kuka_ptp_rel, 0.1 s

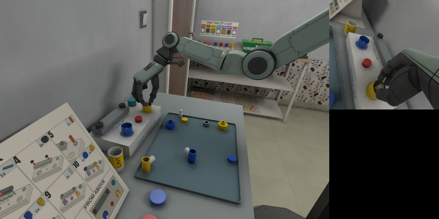R joints 25 40 60 32 -80 -59, 746 -176 909, 0 0 -100, 82 57 0, 19, tips 19 37 149, 31 75 150, 8 75 150, -13 50 72. Torso joints 691. Base. Camera 581 572 1291, 10 -87 -49, -99 -13 4

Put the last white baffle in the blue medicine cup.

GRIP(18.0)
SET_thumb({thumb_x -0.1, thumb_y 3.2, thumb_z 0.0})
SET_index({index_x 0.0, index_y -3.1, index_z -0.1})
SET_middle({middle_x 0.0, middle_y -2.4, middle_z -0.1})
